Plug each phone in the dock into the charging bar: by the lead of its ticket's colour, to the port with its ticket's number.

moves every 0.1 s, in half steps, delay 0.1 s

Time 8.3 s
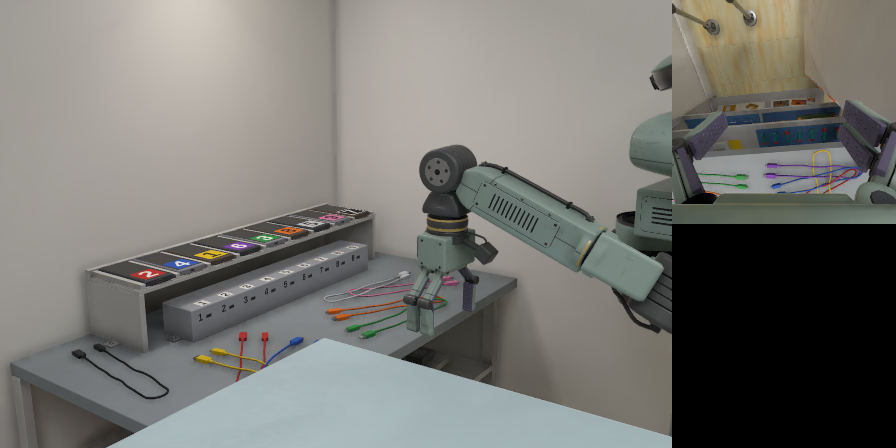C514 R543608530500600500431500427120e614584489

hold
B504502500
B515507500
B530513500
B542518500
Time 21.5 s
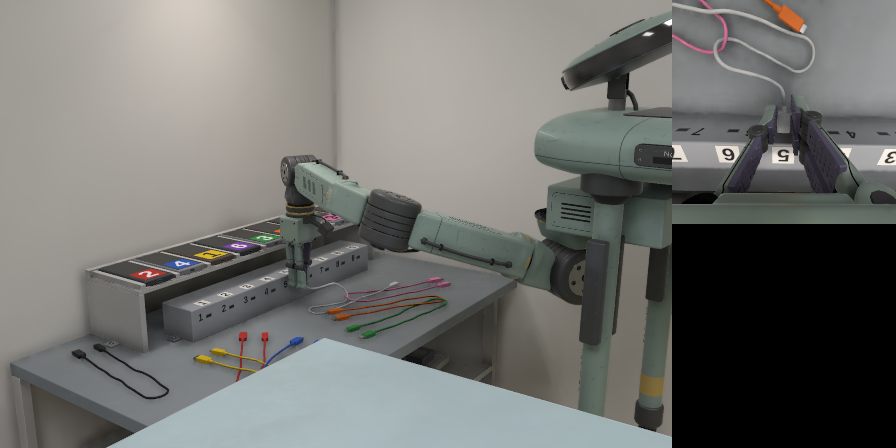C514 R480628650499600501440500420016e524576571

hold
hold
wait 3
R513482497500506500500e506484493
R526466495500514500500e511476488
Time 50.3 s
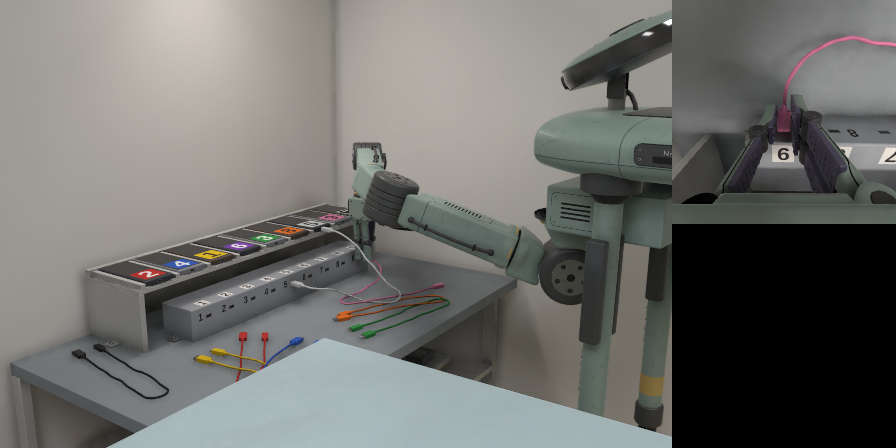C514 R518628701498600502440500420015e527575610

R500500500500500500500
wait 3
R500500500500500500510
hold
hold
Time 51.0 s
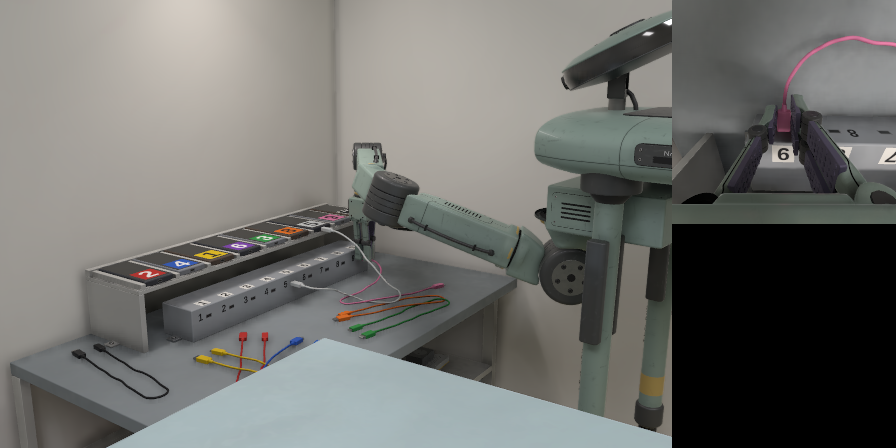C514 R518628701498600502440500420015e527575611

hold
hold
hold
R509474488498496500500
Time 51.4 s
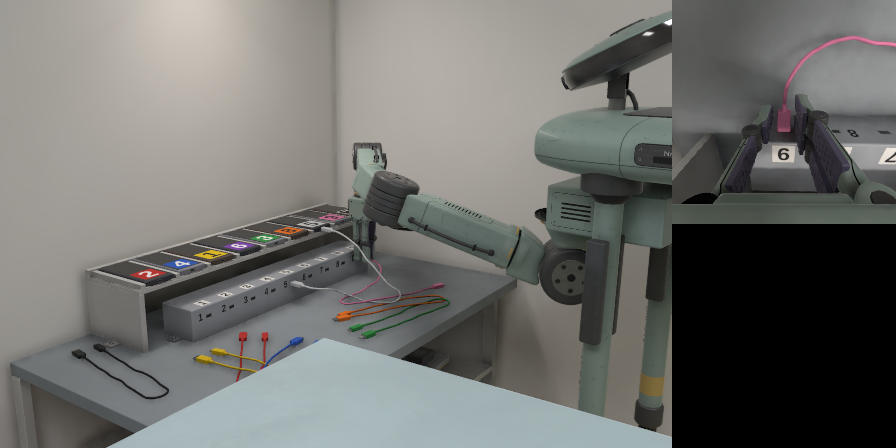C514 R518628701498600502440500420025e527575611

R516448475498490500500
R508428461500480500500
R498422451500472500500
R490420443498466498500e501474457
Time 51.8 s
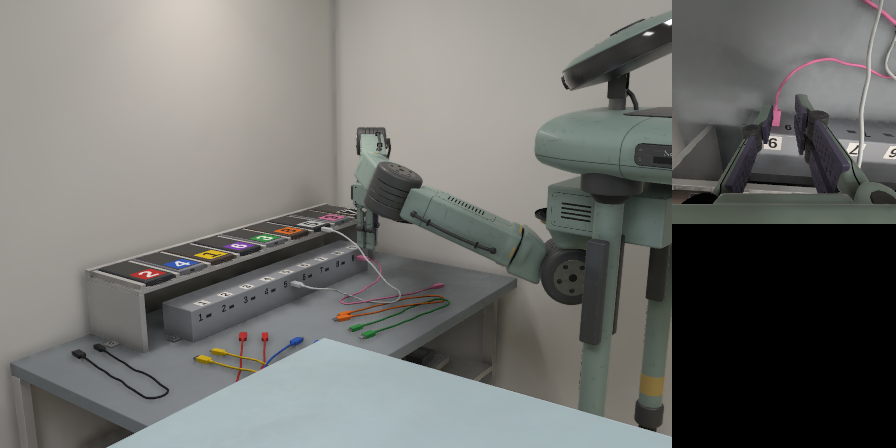C514 R520616695498600501450500414025e528570606

R485426437498466498500
R477454424498466498500
R476484411498466500500
R475514409500466500500e498496412
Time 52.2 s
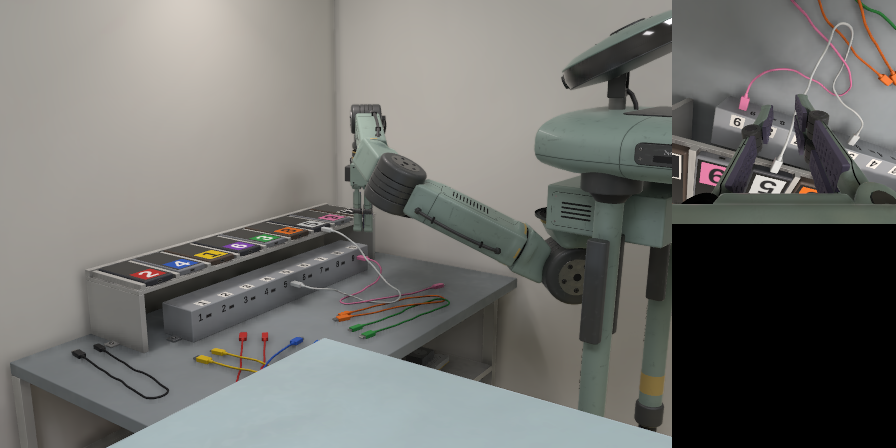C514 R516603677499600500477500403025e528564590

R476532411500468498500e501502410
R476538411498468498500
R476540413498466498500
R474542411498466500500
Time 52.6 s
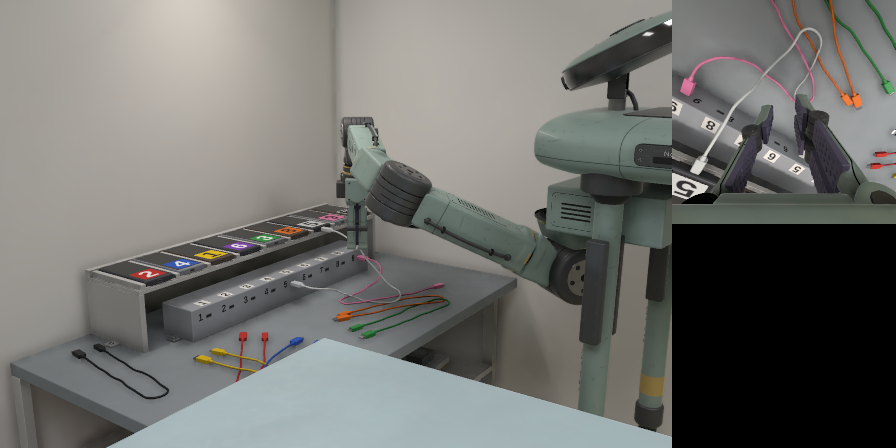C514 R511610660499600500498500400025e528565574

R475542409500466500500e516510417
R477540409500466498500e521508419
R476540411500466498500e523512423
R476542413498468500500e523516429
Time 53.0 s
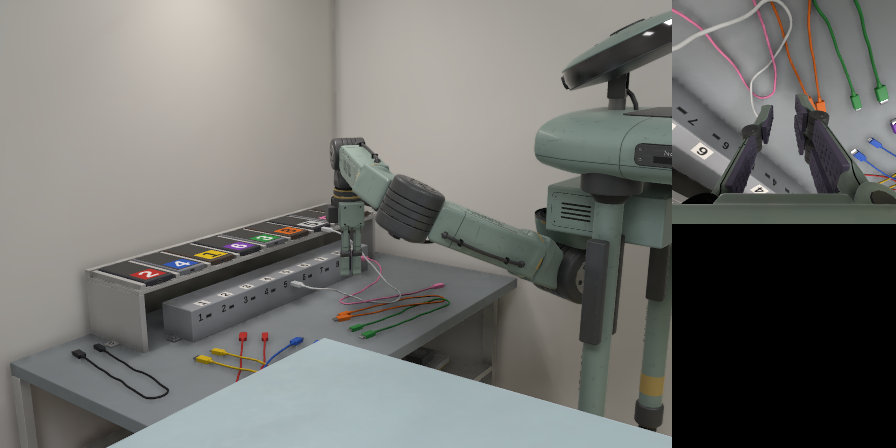C514 R506619640500600501524501403025e531568556

R477544417498470500500e524518436
R485542437500476498500e519518451
R490538461500484498500e511516470
R494524480498492500500
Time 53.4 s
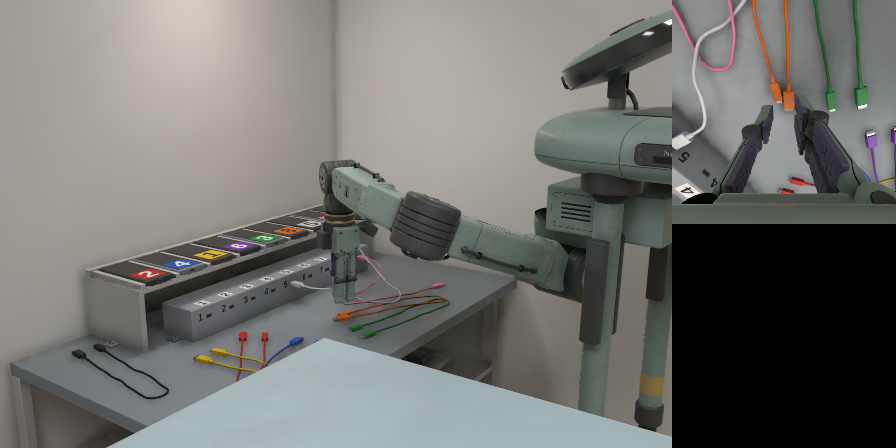C514 R502628624500600501544500410025e536572542

R499508496
hold
hold
R489518496500498500500
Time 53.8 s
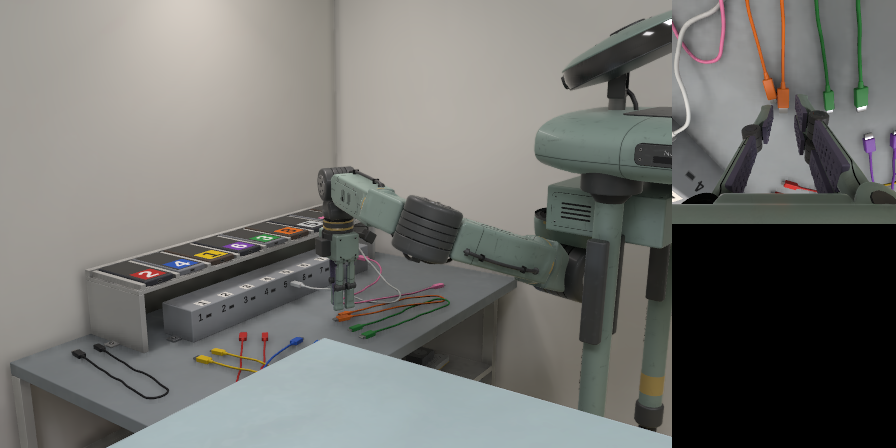C514 R501630623500600500545500411025e537573540

R479534491
R485536493
R497528497
R513516507
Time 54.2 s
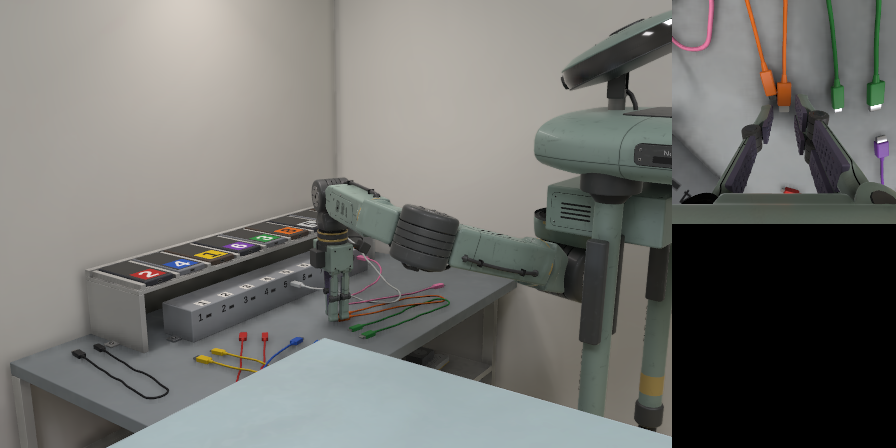C514 R498637622501600500546500411025e536576540

R526506514e502492502
R531500517
R530498515
R518500510
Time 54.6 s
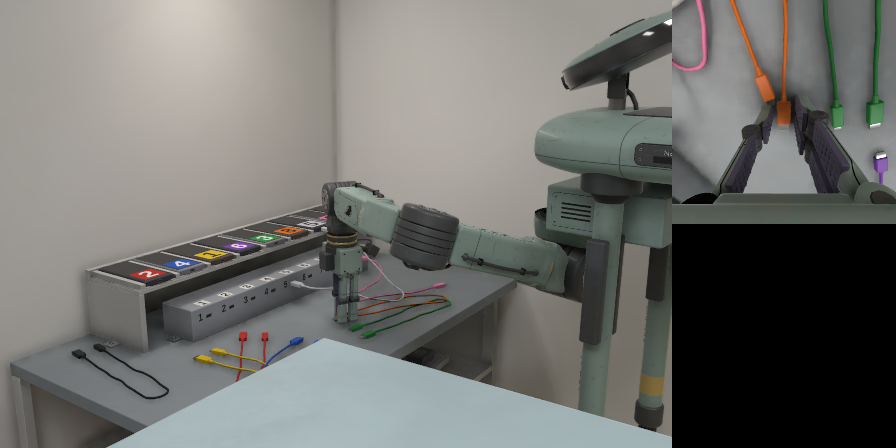C514 R504638625500600500546500411025e535575540

R507500504
hold
hold
hold
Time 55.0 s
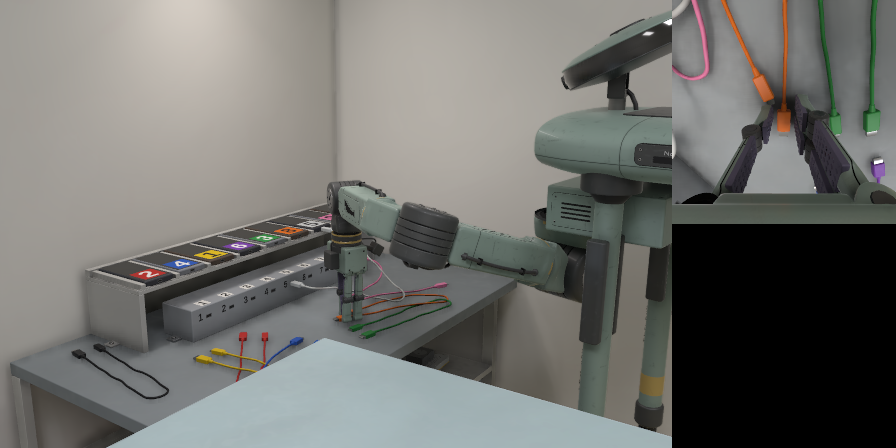C514 R505638625500600500546500411025e535575540

hold
R502500500500502500475
hold
hold
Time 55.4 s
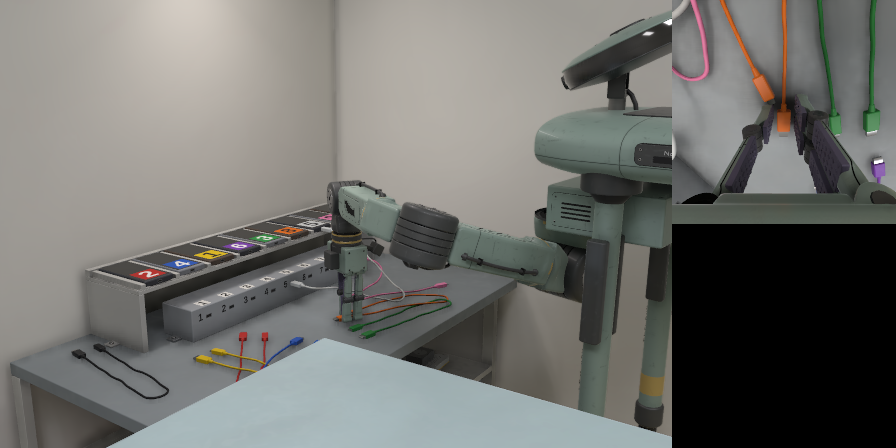C514 R506638625500600500545500411019e535575540

hold
hold
hold
hold
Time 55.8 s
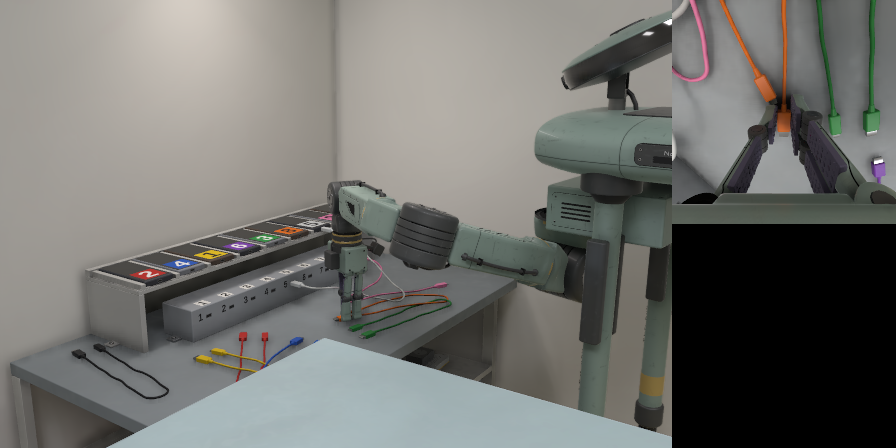C514 R506638625500600500545500411015e535575540

hold
hold
R500472502
R501444506500504500500
R506428522500516500500e494488519
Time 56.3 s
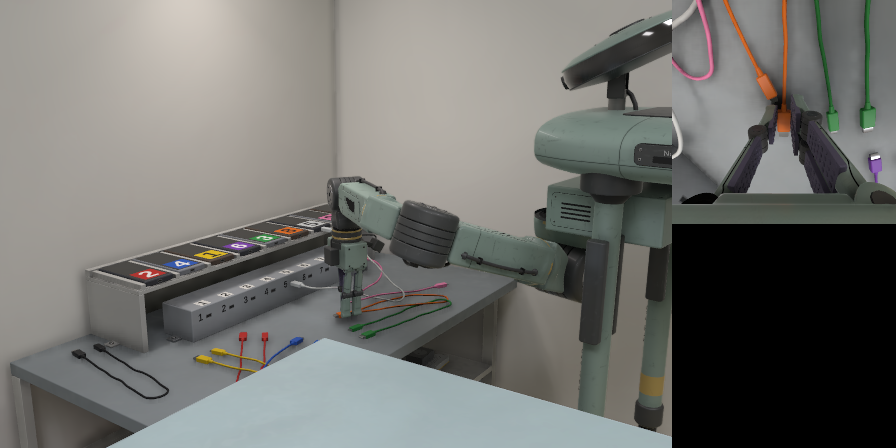C514 R506632626500600500544500410015e536573541

R510428539500530500500e480500537
R514440560500536500500e472498553
R517454575500536502500
R519462582500536502500
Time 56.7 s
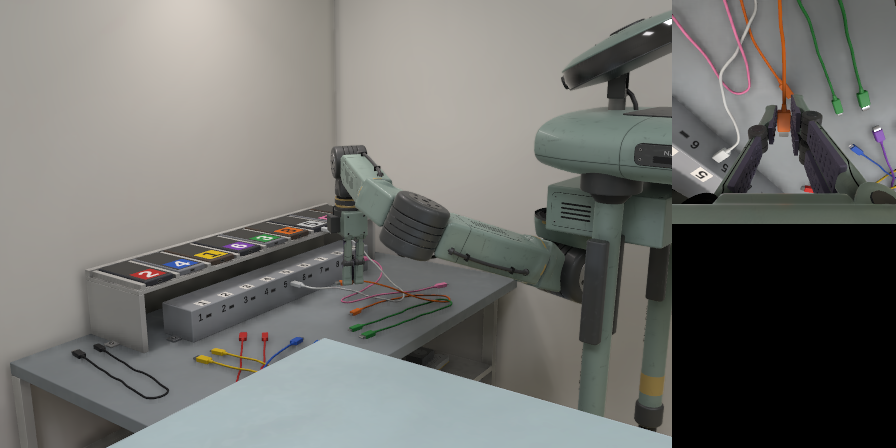C514 R508620636500600500525500403015e532573548

R521464584500536500500
R521464584500536500500
R519466582502534500500e490484578
R519466582502534500500e493484578
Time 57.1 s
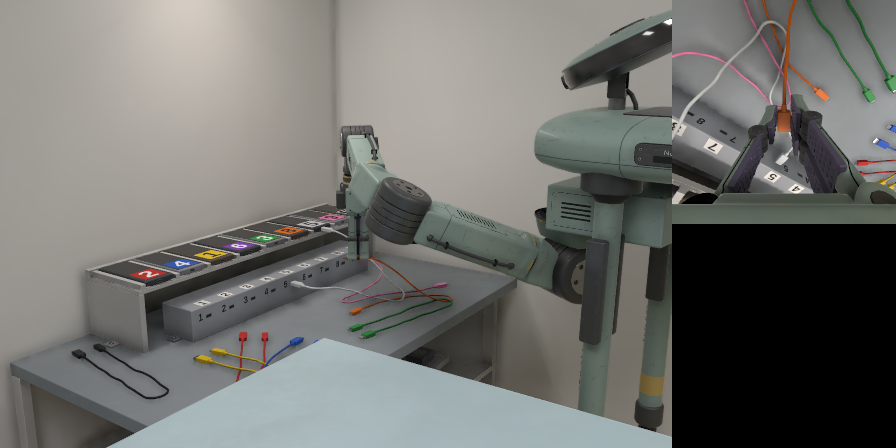C514 R513611656500600500494500400015e527569569

R519466582502536500500e495488583
R519466584500536502500e498490585
R519472584500536502500e502492584
R519490582502534500500e503500580
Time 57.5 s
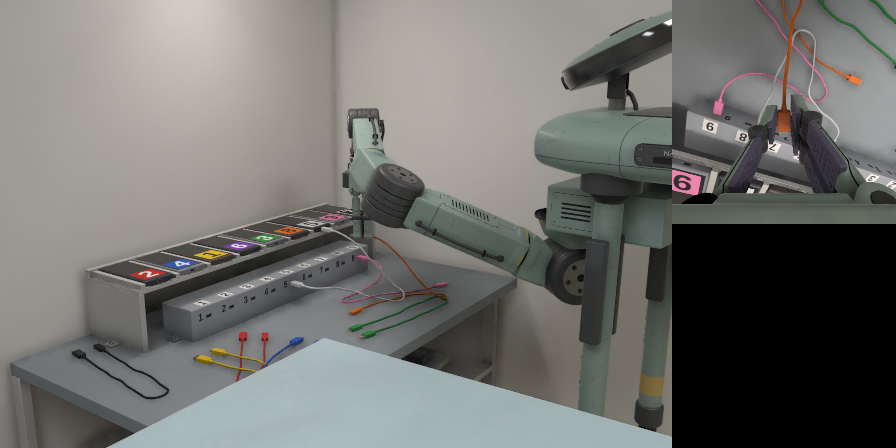C514 R517603675500600500467499405015e526567588

R519514576502534500500e501512570
R513550552502536500500e493530541
R505578524502534502500e486538509
R493592505502524500500e484536488
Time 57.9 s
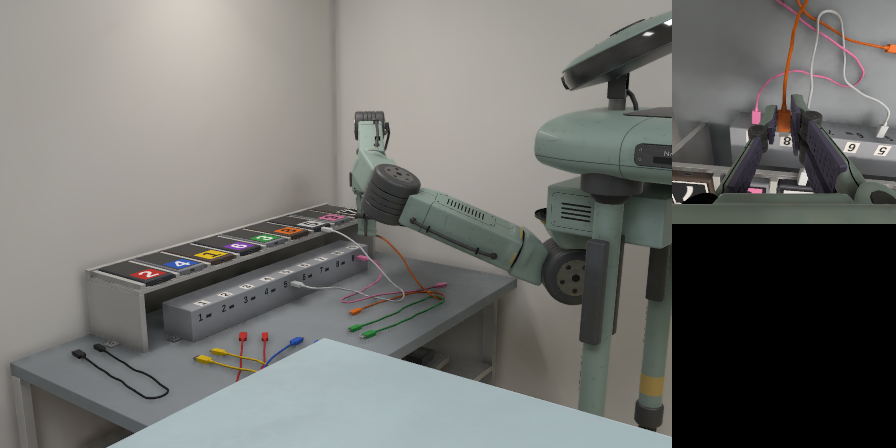C514 R520611686499600500446500416015e526570598

R484588499500512500500e486534487
R468566497500506500500e490528492
R460536496e493520494
R470514496
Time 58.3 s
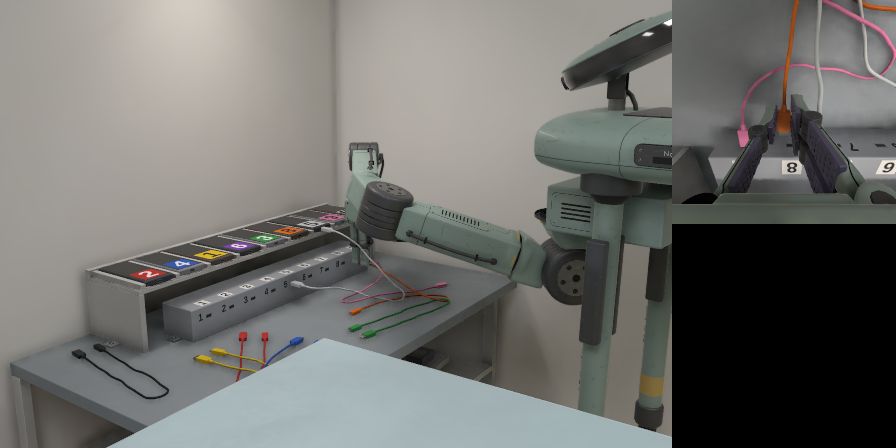C514 R514627686499600500439500421015e523578596

hold
hold
hold
hold
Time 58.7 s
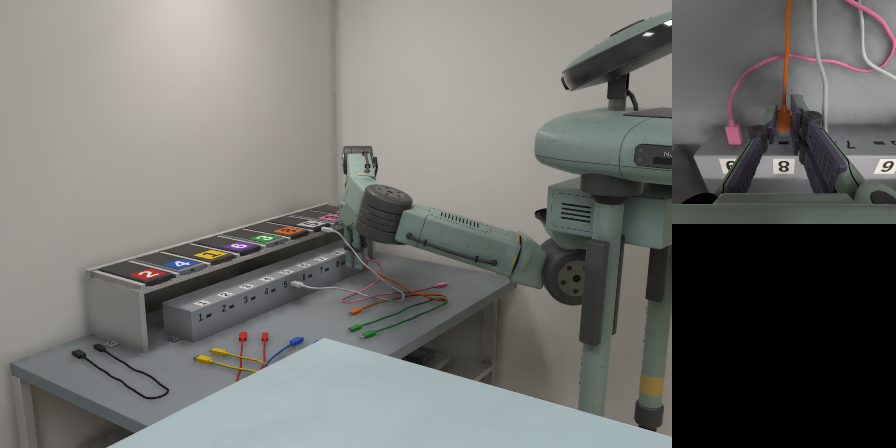C514 R513628686499600500439500421015e523579596

R495500505
R488500510
R488500510
R490500508
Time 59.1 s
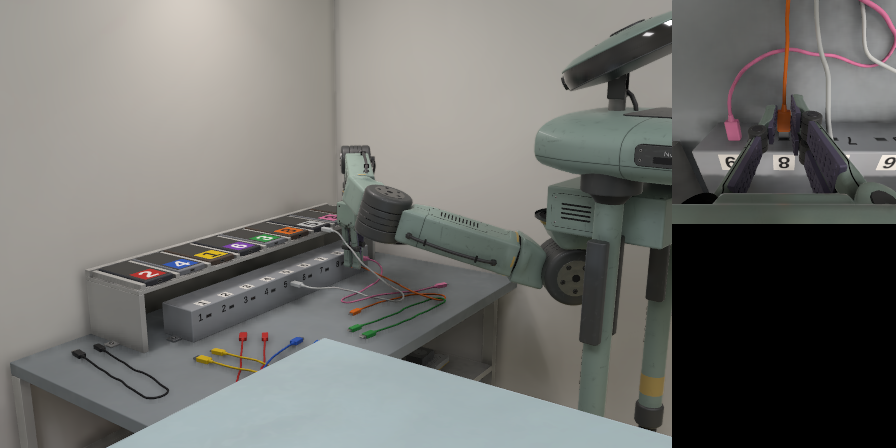C514 R511628687499600500439500421015e523579598

R490500508
R488500510
R483500511
R483500513
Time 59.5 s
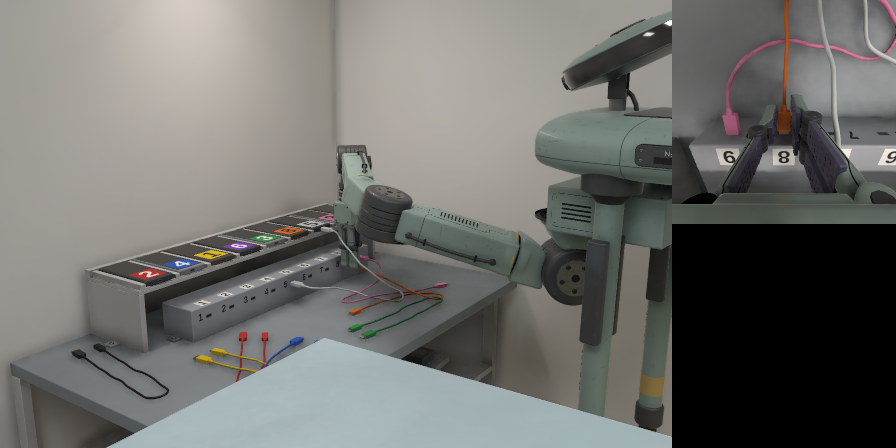C514 R509628688500600499439500421015e523580601

R485500511
R490500508
R495500503503500503500
R502500498
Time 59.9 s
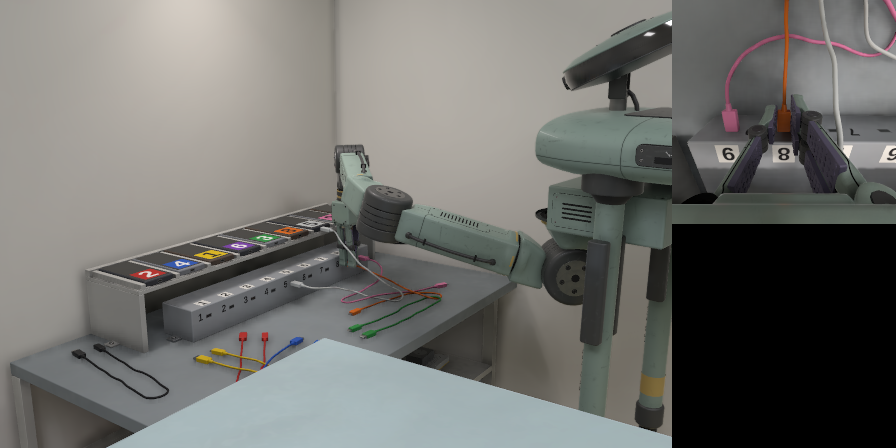C514 R509628689500600499439499421015e523580601

R503500497
hold
hold
R500500500500500500500
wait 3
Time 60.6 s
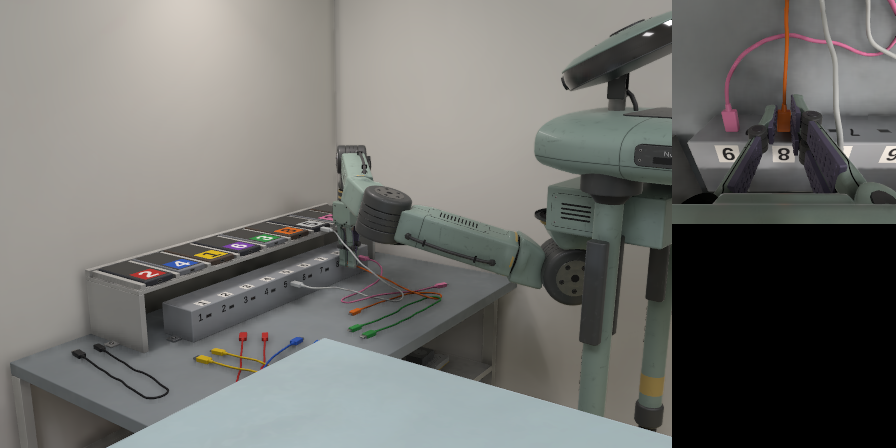C514 R509628689499600500439499421015e523580600

R500500500500500500510
hold
hold
R500500498
hold
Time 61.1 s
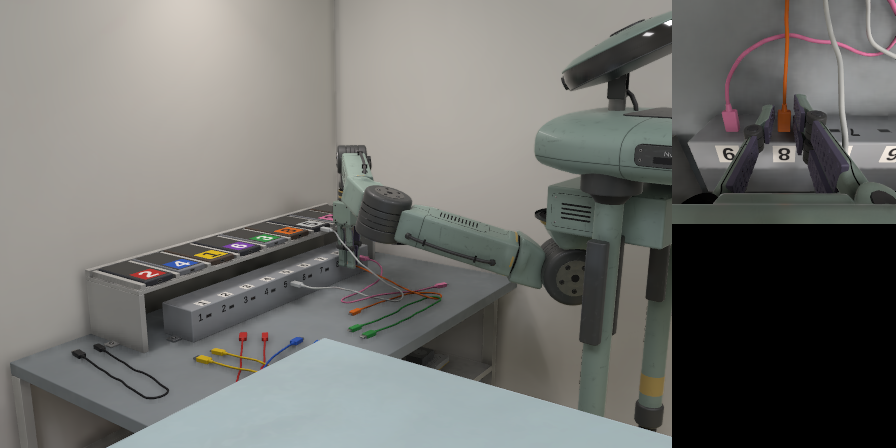C514 R509628689499600500439499421025e523580600

hold
hold
hold
R510472492500500498500
R517440485
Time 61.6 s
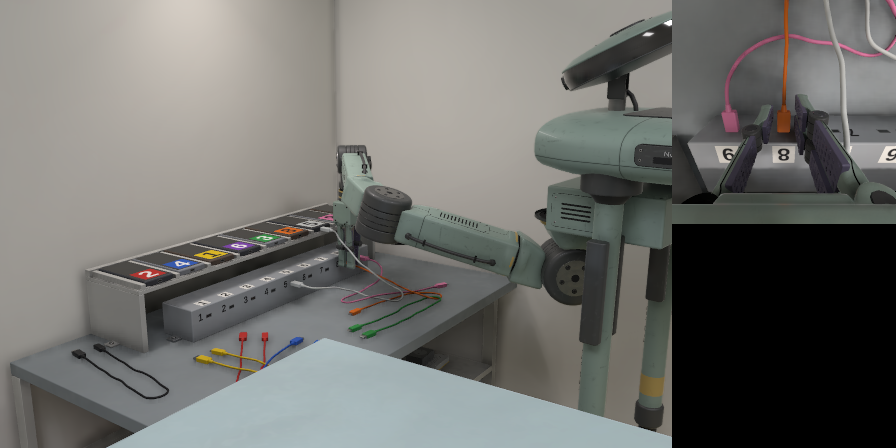C514 R509628689499600500439499421025e523580600

R515412489e515454497
R509404494500502500500
R507420497500516500500
R506448499500532500500
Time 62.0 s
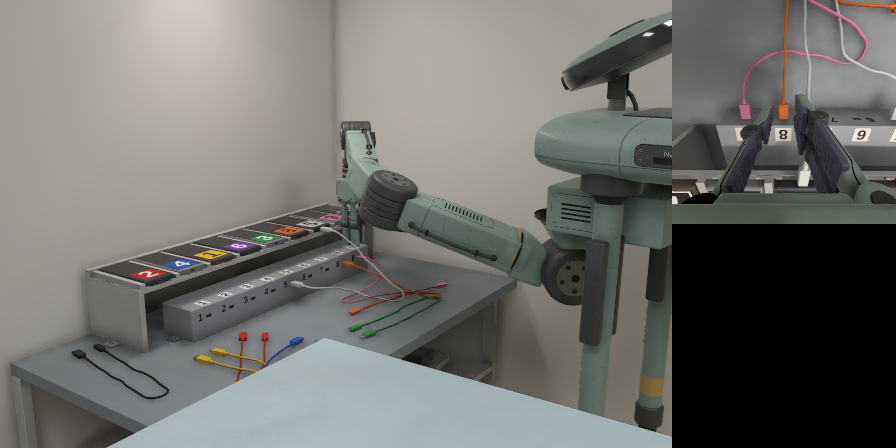C514 R512608686499600501437500422025e526571600

R513468499500538500500
R521478496500538500500
R530494492498538500500e500498492
R535510491498538500500e497504487
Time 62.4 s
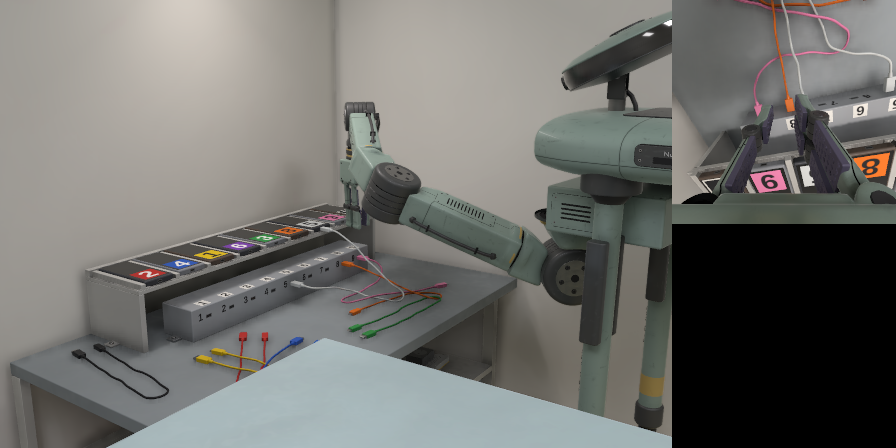C514 R515602686499600501420500440025e527570600

R537518491500538500500e493512486
R537520491500538498500e492514488
R537520491500538498500
R535522491498538500500
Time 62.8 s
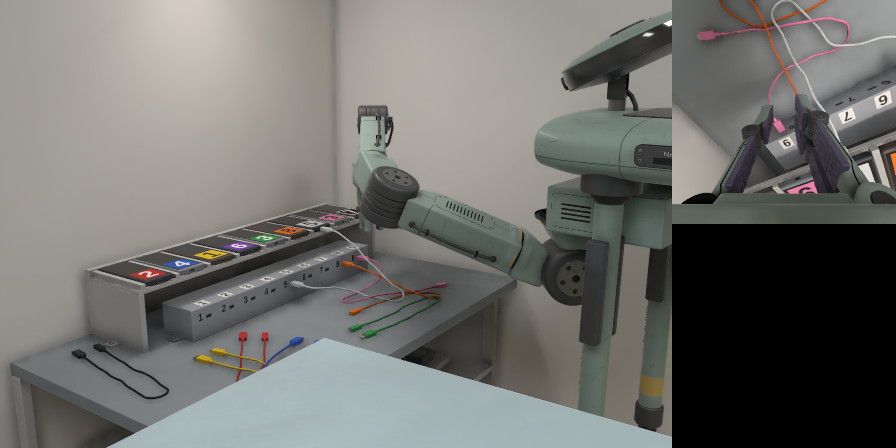C514 R524605683500600501405500469025e525572596

R535522491498538500500
R534520493500536500500
R534520493500538500500e493514492
R535520491500538500500e495512495
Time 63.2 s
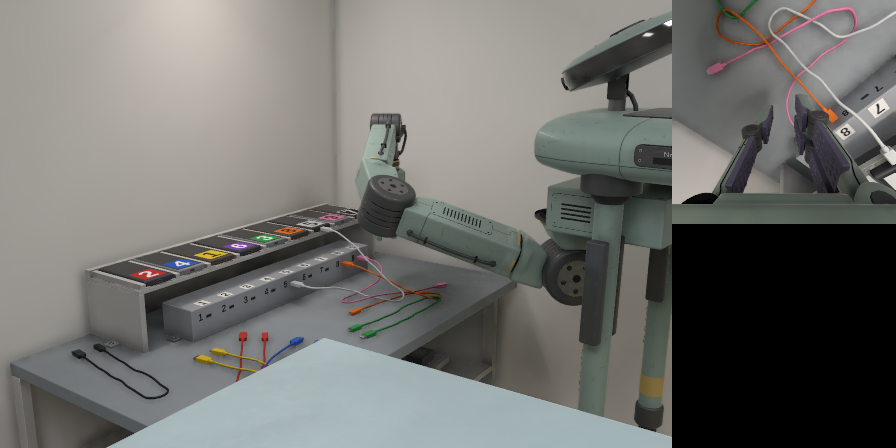C514 R530610682500600501400500493025e524576595

R535520491498538498500e497506493
R534520493498538498500e502490490
R536520493500538500500e502490490
R535520491500536500500e497506493
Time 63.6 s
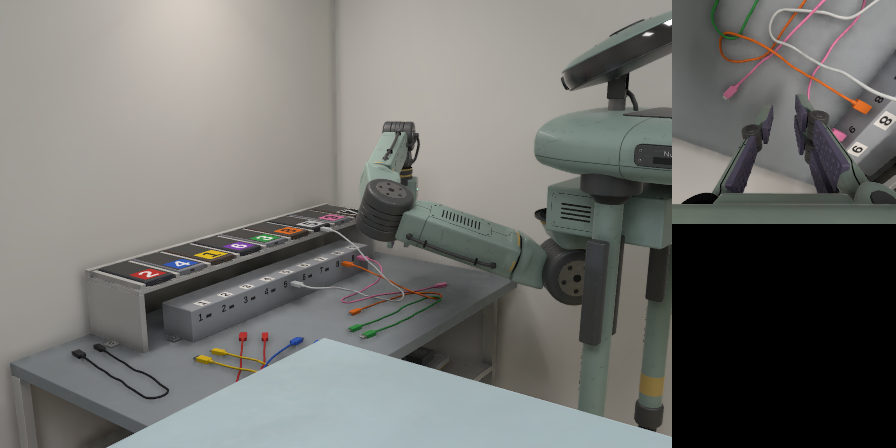C514 R539615680500600500404500526025e523576593

R535520491500538500500
R535520491500538500500
R537522491500538500500
R534522493498538500500
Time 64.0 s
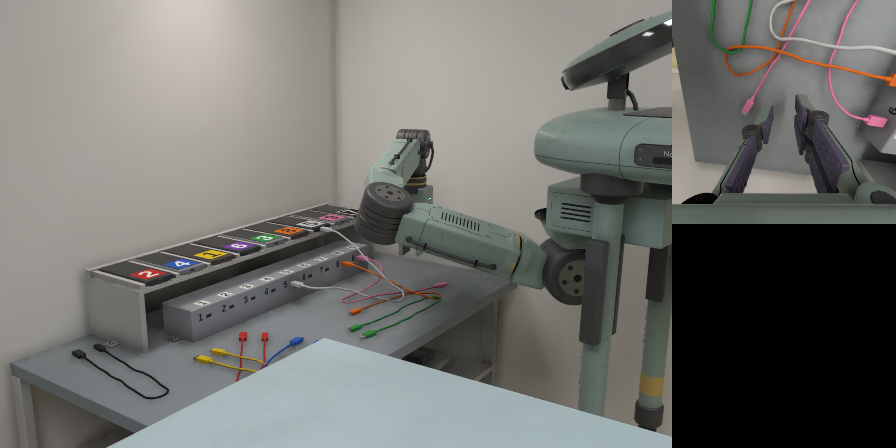C514 R547619678500600501415499553025e522580593

R534522493498538498500e497514505
R535520491500538498500e501496496
R535522491500538500500e504484493
R533524491500536500500e502494500
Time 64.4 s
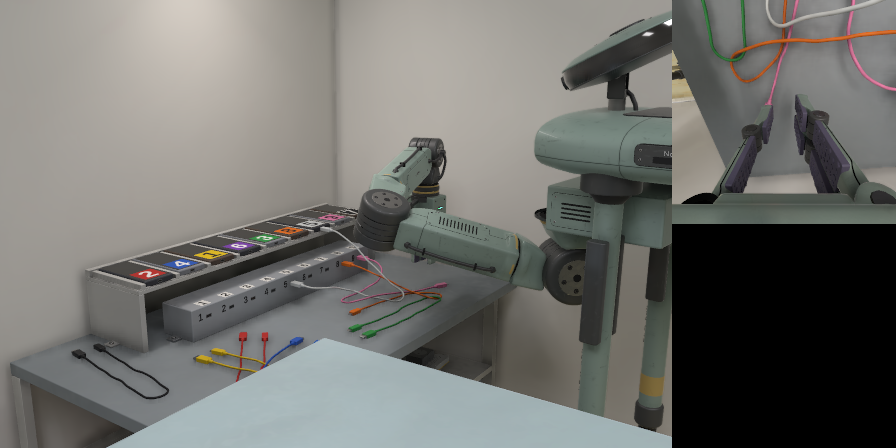C514 R554624676500600500434500575025e522580593

R526528493500530500500e497514503
R519532496500524500500e495522505
R511522498500514500500e497514503
hold
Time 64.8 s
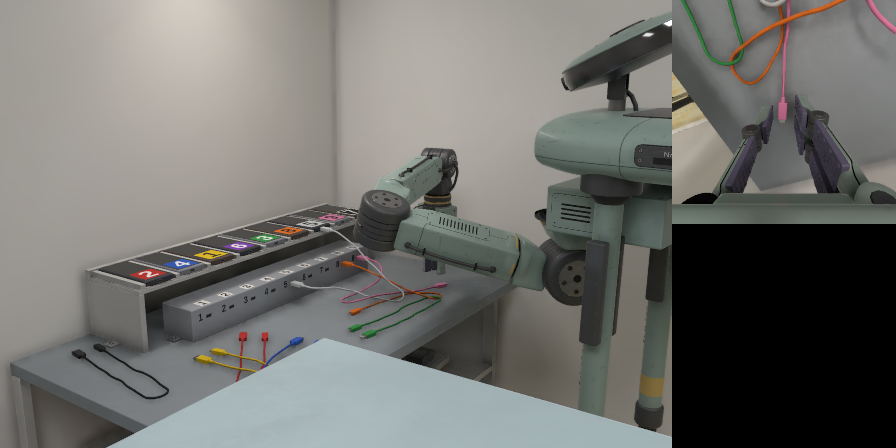C514 R560630675500600500451500587025e521583594

hold
hold
hold
R500518500
R500536500
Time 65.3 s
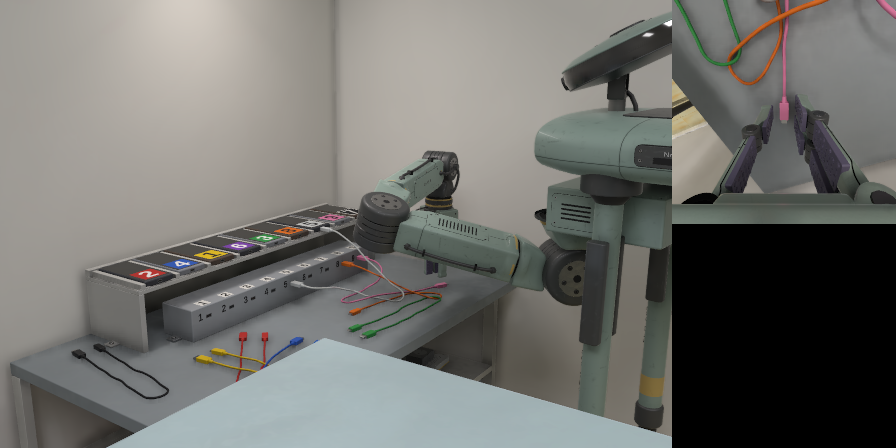C514 R560631675500600500452500588025e521583594

R500538502
R500526502
R500512500
hold
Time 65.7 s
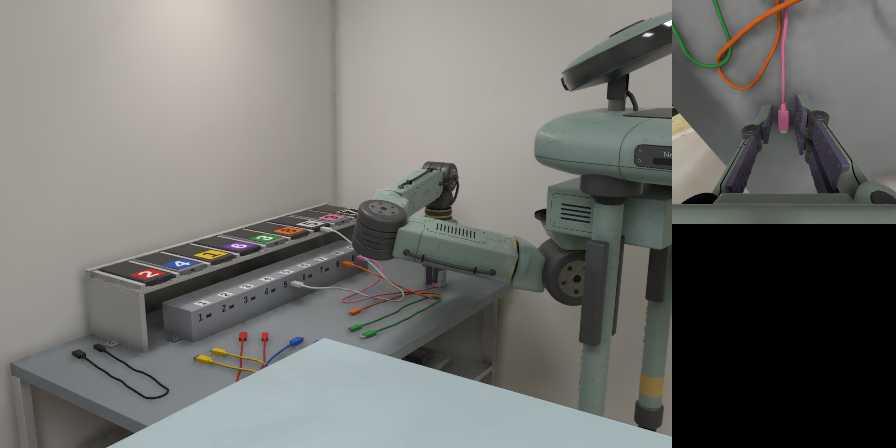C514 R560637675500600500452500588025e521586594

hold
R500500500500500500475
hold
hold
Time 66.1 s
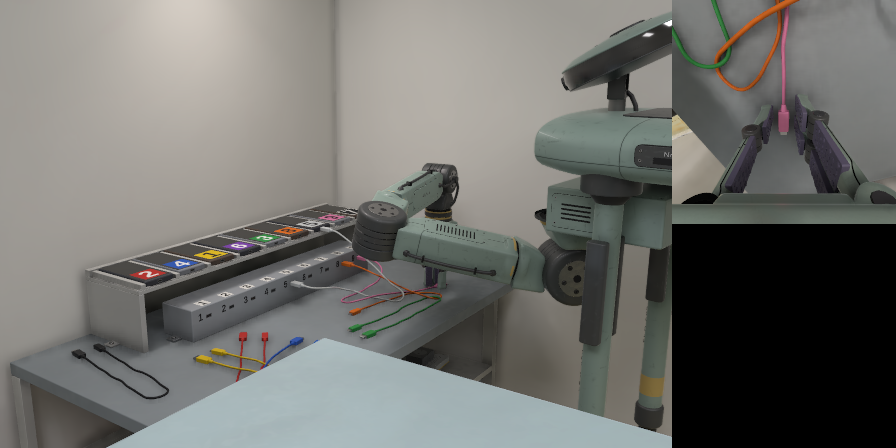C514 R560638675500600500452500588024e521587594

hold
hold
hold
hold
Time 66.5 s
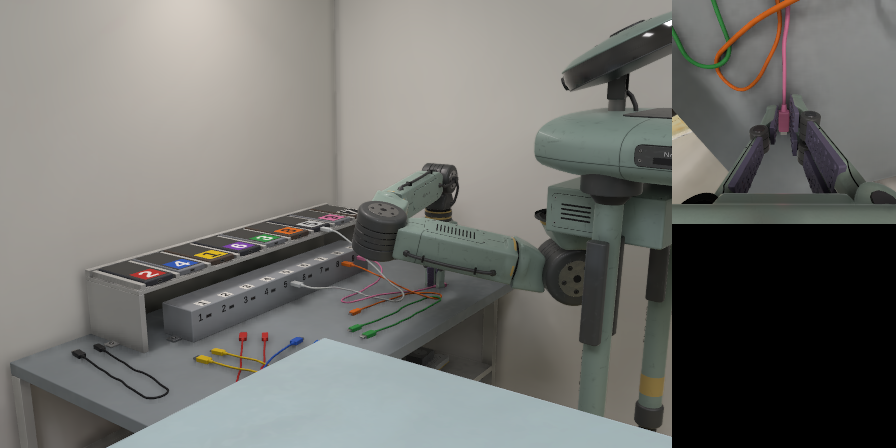C514 R560638675500600500452500588012e520587594

hold
hold
hold
R500474500500498500500e504482501
R498448502500492500500e506468499
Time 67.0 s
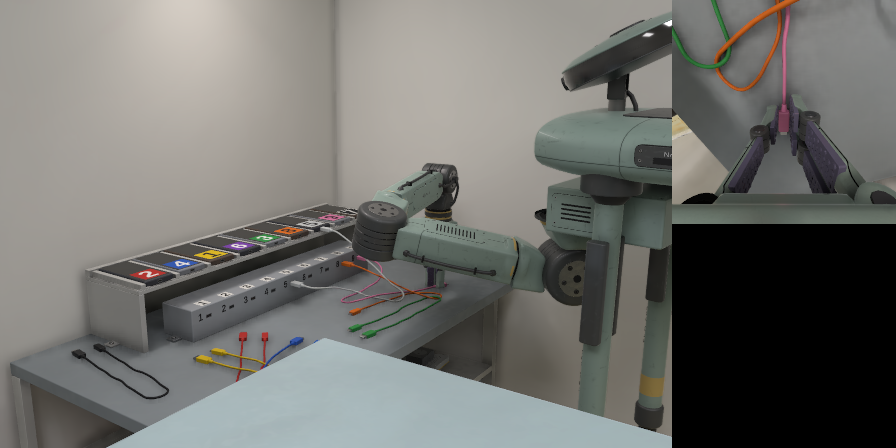C514 R560637675500600500452500587012e520587594

R493444503500480500500e508466500
R489456506500468498500e508472500
R483464511500464498500e508474502
R479468514500462500500e509474506
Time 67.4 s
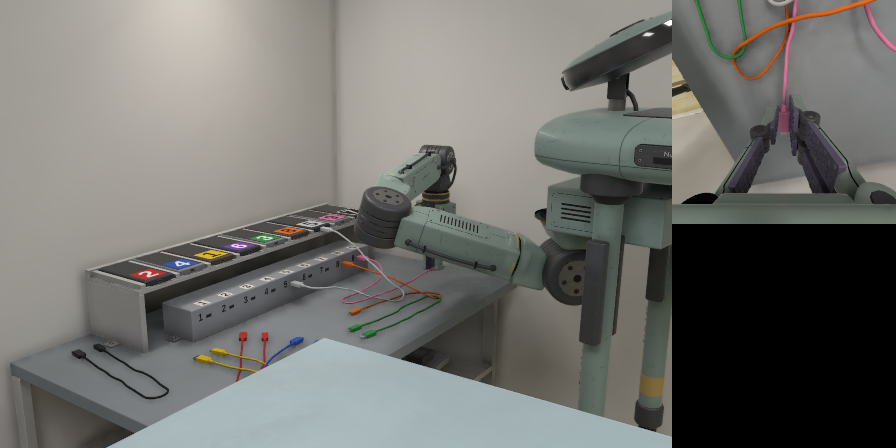C514 R558626676500600500437500578012e522580594

R474474517500462500500e509476506
R472478518500462500500
R470480518500462500500
R470484518500464500500
